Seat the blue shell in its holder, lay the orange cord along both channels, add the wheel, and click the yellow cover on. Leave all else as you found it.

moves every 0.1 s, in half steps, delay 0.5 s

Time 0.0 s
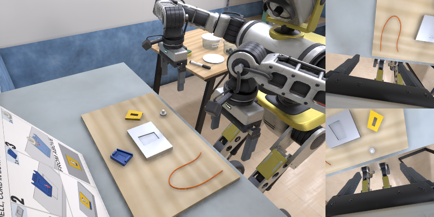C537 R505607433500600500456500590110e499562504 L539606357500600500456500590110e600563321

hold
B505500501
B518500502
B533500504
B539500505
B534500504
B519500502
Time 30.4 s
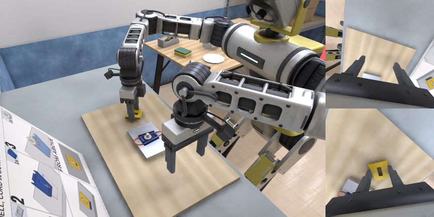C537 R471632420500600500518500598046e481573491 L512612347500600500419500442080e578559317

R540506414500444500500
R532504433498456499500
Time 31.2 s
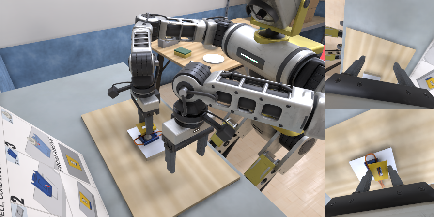C537 R485625391500600500454500589046e483570463 L512612347500600500419500442080e578559317

hold
hold
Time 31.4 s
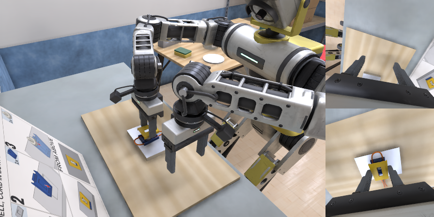C537 R486625388500600500448500586046e484571460 L512612347500600500419500442080e578559317

hold
R500514500502500501500
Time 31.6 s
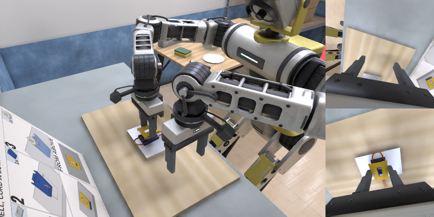C537 R486625388501600500448501585046e484571460 L512612347500600500419500442080e578559317

R502528501
R502530501
R500522500
R500512500
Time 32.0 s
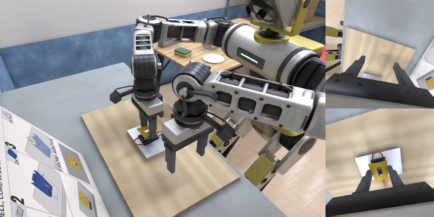C537 R486625388501600500448501585046e484571460 L512612347500600500419500442080e578559317

R500504500
hold
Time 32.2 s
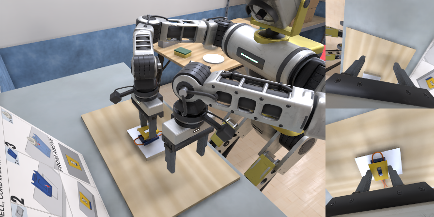C537 R486626388500600500448500585046e484571460 L512612347500600500419500442080e578559317

hold
R500510500
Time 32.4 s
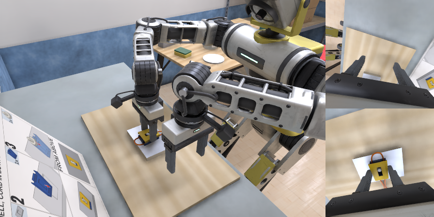C537 R487629388500600500448500585046e484573460 L512612347500600500419500442080e578559317

R500514500
R500520500
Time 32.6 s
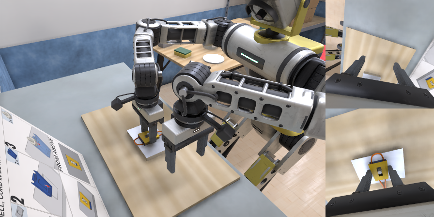C537 R486631388500600500448500586046e484573460 L512612347500600500419500442080e578559317

R500524500
R500524500
R502522501
R502514501
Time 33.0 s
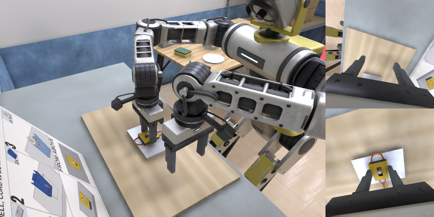C537 R486631388500600500448500586046e484573460 L512612347500600500419500442080e578559317

R502506501
hold
